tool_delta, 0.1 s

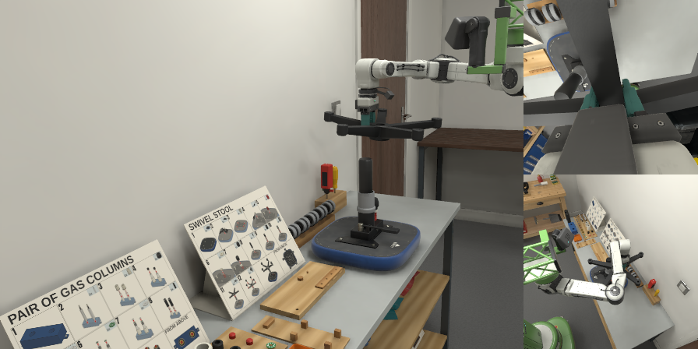R 382 315 1764, 0 100 0, 55 0 84, 42. Base. Camera 729, -2 25 97, 100 6 0

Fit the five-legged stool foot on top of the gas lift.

R499481499500498500490 B500500500
